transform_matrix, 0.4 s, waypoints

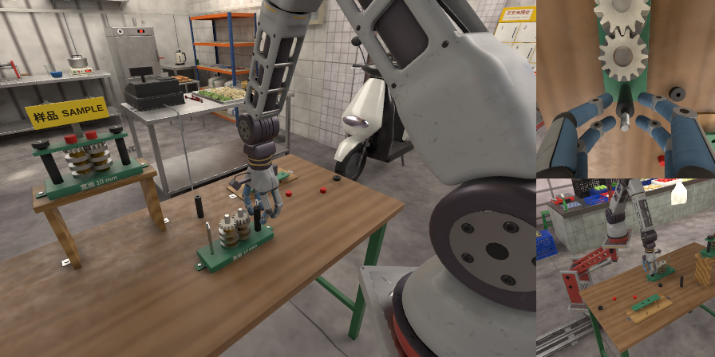R 553 -376 71, -1 -1 -100, 67 -74 0, 34, tips 18 -25 146, 18 25 146, -18 22 146, -18 -23 146. Base. Camera 501 223 516, 5 -87 -49, -100 -5 -2
matrix: 0.741 0.672 -0.010 0.553 0.672 -0.741 -0.006 -0.376 -0.011 -0.003 -1.000 0.071; gripper: 0.034; thumb: 0.018 -0.025 0.146; index: 0.018 0.025 0.146; middle: -0.018 0.022 0.146; ring: -0.018 -0.023 0.146
base: 0.000 0.000 0.000

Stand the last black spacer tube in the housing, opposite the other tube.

matrix: 0.741 0.672 -0.010 0.553 0.672 -0.741 -0.006 -0.376 -0.011 -0.003 -1.000 0.087; index: 0.018 0.025 0.147; middle: -0.018 0.024 0.146; ring: -0.018 -0.025 0.146
